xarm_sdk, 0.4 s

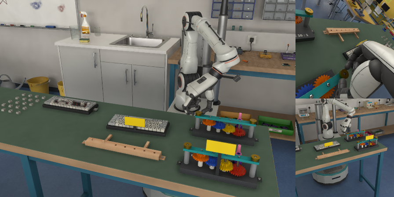R 475 120 942, -2 0 -100, 54 -84 0, 17, tips 24 39 155, 24 94 157, 8 62 104, -14 59 90, -30 55 83. Base. Camera 1560 249 1513, -86 -30 -41, -32 95 0
arm.set_servo_cartesian([474.8, 120.4, 942.0, -179.7, 0.9, 32.9])
arm.set_gripper_position(108)
arm.move_thumb(24.4, 39.2, 155.1)
arm.move_index(24.2, 93.5, 156.7)
arm.move_middle(8.5, 61.9, 103.7)
arm.move_ring(-14.3, 59.4, 90.0)
arm.move_little(-30.1, 55.2, 82.5)
base.move(0.0, 0.0, 0.0)

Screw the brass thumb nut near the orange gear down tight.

arm.set_servo_cartesian([476.6, 120.3, 943.2, -180.1, 0.2, 73.6])
arm.set_gripper_position(107)
arm.move_thumb(24.4, 39.3, 155.1)
arm.move_index(24.1, 93.1, 156.6)
arm.move_middle(8.5, 61.9, 105.7)
arm.move_ring(-14.4, 57.8, 93.4)
arm.move_little(-29.6, 55.9, 84.3)
base.move(0.0, -0.1, 0.0)
